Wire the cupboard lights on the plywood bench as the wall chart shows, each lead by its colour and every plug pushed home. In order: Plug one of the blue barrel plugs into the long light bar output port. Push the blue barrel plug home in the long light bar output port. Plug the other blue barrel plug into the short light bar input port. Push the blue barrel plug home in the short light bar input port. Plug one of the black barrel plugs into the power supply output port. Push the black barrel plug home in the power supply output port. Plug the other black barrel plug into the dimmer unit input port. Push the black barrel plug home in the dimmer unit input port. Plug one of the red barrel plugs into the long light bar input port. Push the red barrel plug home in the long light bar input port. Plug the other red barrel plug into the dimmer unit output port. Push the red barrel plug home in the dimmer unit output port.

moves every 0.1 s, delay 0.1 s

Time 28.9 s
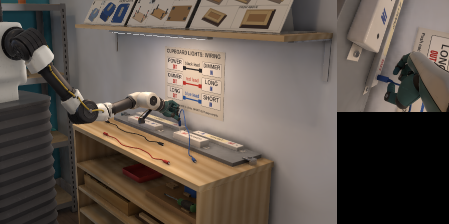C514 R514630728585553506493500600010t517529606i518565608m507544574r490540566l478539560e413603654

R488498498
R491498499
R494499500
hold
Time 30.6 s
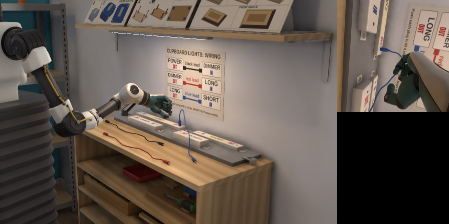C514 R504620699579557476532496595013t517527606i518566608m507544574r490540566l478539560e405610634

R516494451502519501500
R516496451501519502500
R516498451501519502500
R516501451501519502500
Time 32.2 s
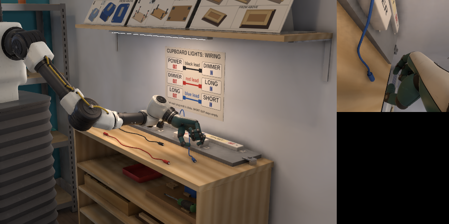C514 R525632628522567429596496526013t517527606i518566608m507544574r490540566l478539560e423595613

hold
hold
R499498501
hold
R499503501
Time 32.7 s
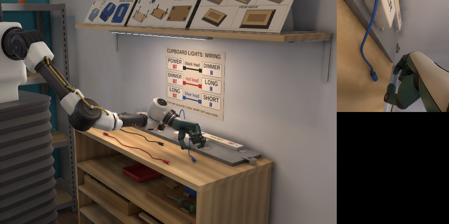C514 R525634627521567429597496525013t517527606i518566608m507544574r490540566l478539560e423595614

R500511501500502500500
R499518502
R499520502
R499519501500501500500
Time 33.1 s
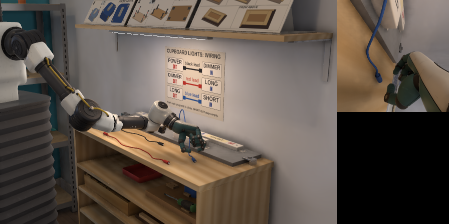C514 R525638627520567428597497524013t517527606i518566608m507544574r490540566l478539560e423597617

R499515500
R499510501
R499506500
R499503500
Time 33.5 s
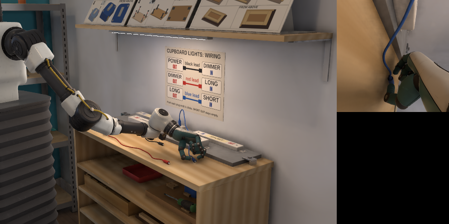C514 R525646628519567428597497523013t517527606i518566608m507544574r490540566l478539560e422598621

hold
hold
hold
Rt501505501i500495500
hold
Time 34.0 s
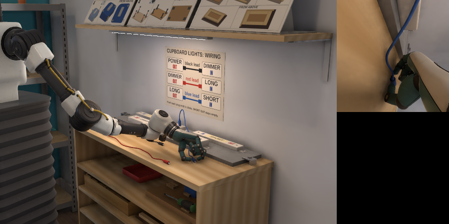C514 R525647628519567428597497523012t516528606i518566608m507544574r490540566l478539560e422598622

R499500500i500495500
Rt501502500i500495500
Ri501495500
Rt501498500i501495500
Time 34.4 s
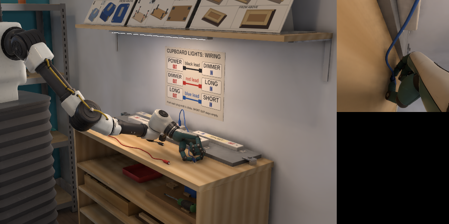C514 R525646628519567428597496523005t516532606i518561608m507544574r490540566l478539560e422598622

Rt501497500i501495500
Ri501495500
Ri500494500
R497501499t500499500
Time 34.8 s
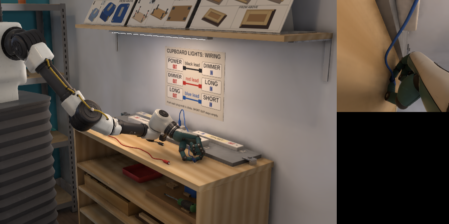C514 R526646628520567428597496523005t517530606i519556608m507544574r490540566l478539560e422598622

Rt500501500i500499499
Rt501504498i501497497m500500498r500500498l501500499
Rt501506498i501496497m500500497r500500497l501500497
hold
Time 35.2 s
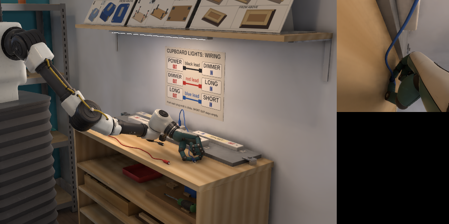C514 R525646628519567428597496523003t517531606i519555608m507544573r490540565l479539559e422598622

Rm500500497r500500497l501500497
Rm500500497r500500497l501500497
Ri501494497m500500497
Rm500500497r500500497l500500498
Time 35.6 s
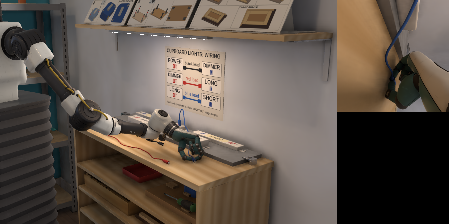C514 R525646628519567428597496523002t517533606i519556608m507544570r490540562l479539555e422598622

hold
Rm500500497r500501497l500500498
hold
R499503500m500500497r500501498l500501498
R499504500
R499506500m500501498r500501499l500501499
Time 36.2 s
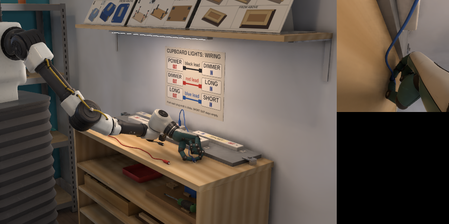C514 R525646628519567428597496523002t517533606i518556608m507544565r490541558l479540552e422598622

R499507499500500500500
hold
Rm500500499r499501499l500501499
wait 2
R500496502502501501500t501506497i502490495m500500501r500501501l500500501
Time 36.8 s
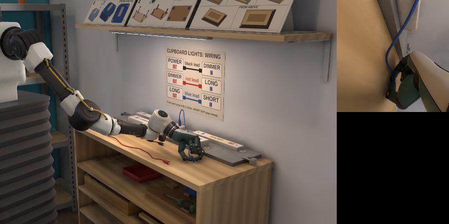C514 R525646628520567428597496523003t517533606i518557608m507545563r490542556l478541551e422598622

R500486506505501501500t502511494i503486492
R501476514510502500500t502513493i504484490r500501500
R500471520515503500500t501509495i503487493l501500500
R499473524518504500500t500504496i502491495m500500499r500501499l501501499
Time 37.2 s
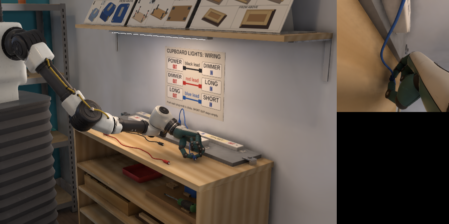C514 R526643630518572433598495521002t518533607i518556608m507545563r490543557l478541552e423597620

R499478524519504501500
R501483525519504501500
R502485524519504501500
R501487524518504501500
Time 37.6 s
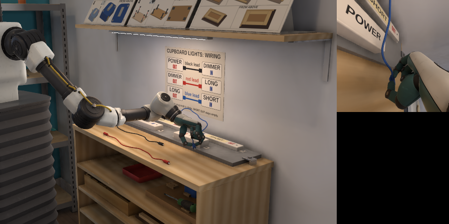C514 R526635641515587453599491514002t518533607i519556609m507545563r490543556l478542551e426594618

R501487525519504501500
R501488526519504500500
R501489526519504500500
R500490526519504501500
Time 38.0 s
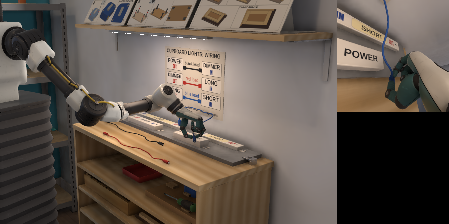C514 R527631652512596476599489506002t518533607i519556609m507545563r490544556l478542551e428592618

R501490526519504501500
R501492526518504500500
R501493526519504500500
R500494526519504500500
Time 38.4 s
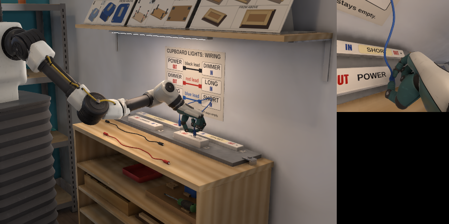C514 R528628663511599501599489497002t518533607i519556609m507545563r490544556l478542551e429591620

R500494525519503501500
R500496525519503501500
R501496524519504500500
R500498524519504500500
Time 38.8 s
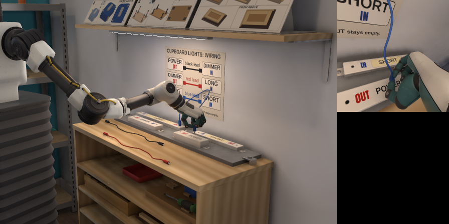C514 R529626674511596527599492490002t518533607i519556609m507545563r490544556l478542551e429591621

R500499524519504500500
R501501524519504501500
R502502524518504501500
R503504521515503500500
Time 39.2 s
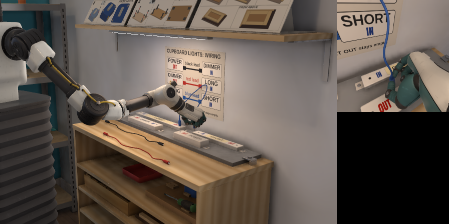C514 R530626685513585550598496482002t518533607i519556609m507545563r490544556l478542551e428593624

R504505518512502500500
R504506513508502500500
R504505509505501500500
R502503505
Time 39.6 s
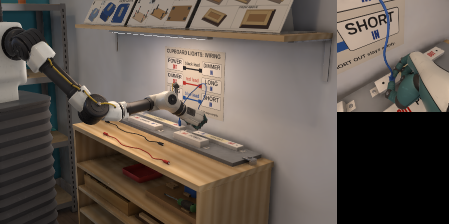C514 R532629693514575564598500478002t518533607i519556609m507545563r490544556l478542551e428594630

hold
hold
hold
hold
R501500508498501499500
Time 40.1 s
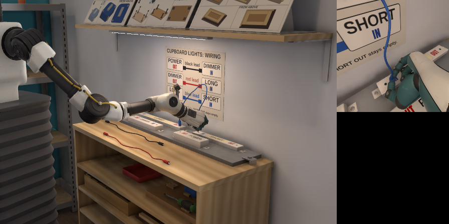C514 R533630694514574565598500478002t518533607i519556609m507545563r490544556l478542551e428594632

R504501515497501498500
R504501517497500498500t499505496
R503501512t498504497
R500500506499500499500
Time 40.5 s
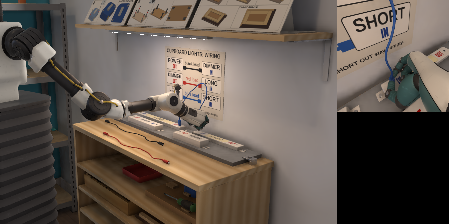C514 R535631699516576563597498478002t518533607i519556609m507545563r490544556l478542551e429594639

R499499501t499504497
hold
hold
hold
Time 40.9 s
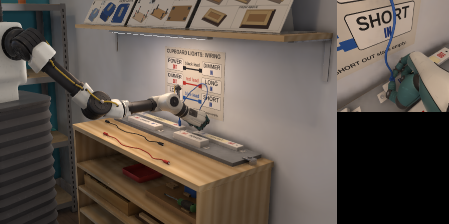C514 R535631700517576562597497478002t517533607i519556609m507545563r490544556l478542551e429593642

hold
hold
R498499500501500500500
R498501500
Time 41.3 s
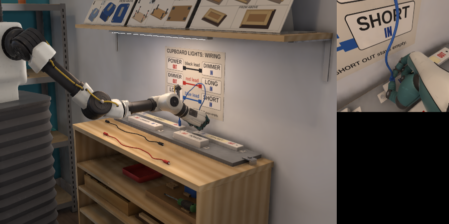C514 R535631700517576562597497478002t517533607i519556609m507545563r490544556l478542551e429593642

R498503500501500499500
R498503500501500499500
R498503500
R498503499
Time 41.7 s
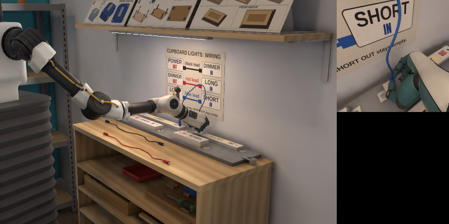C514 R535633700517575564597497478002t517533607i519556609m507545563r490544556l478542551e428594642

Rt500505496
R499502500t501506495i502489493
R499501500t501508495i502488493
Rt500509494i501486491
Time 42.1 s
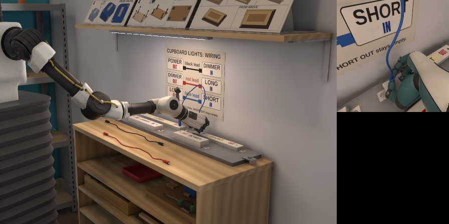C514 R535634700517575564597497478002t518533606i522556609m507545563r490544556l478542551e428594642

Rt500511494
Rt501513492i503483489
hold
R498502499
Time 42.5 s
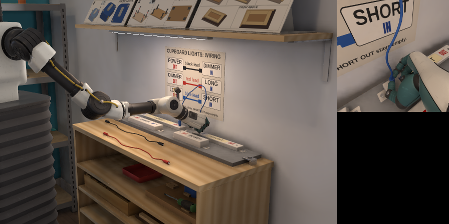C514 R535634700517575564597497478002t518533607i519556609m507545563r490544556l478542551e428593642

R498505500
R498507500
R498508500
hold
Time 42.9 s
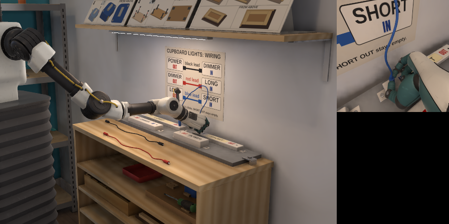C514 R535634700518575564597496478002t518533607i519556609m507545563r490544556l478542551e428593643

R498507500
hold
hold
hold
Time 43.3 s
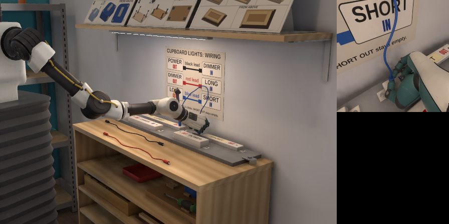C514 R535635700518575564597496478002t519533606i519556609m507545563r490544556l478542551e428593643

hold
R498502499t499510495i502487491
R498499499t500504498i501495497
Rt500499500i500501500
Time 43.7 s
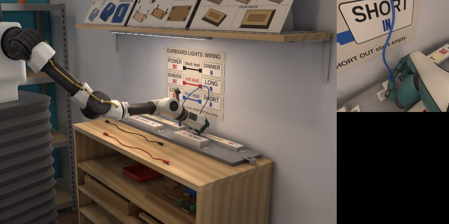C514 R535635700517575564597497478002t519533607i519556609m507545563r490544556l478542551e428593643

R498497499t500497500i500503500
R498494498500500501500t500494500i500505500
R498490497501500501500t499492500i499510499m500499505r500500503l500500502
R498488496502500501500t499498500i499507499m500498507r500498506l501498505
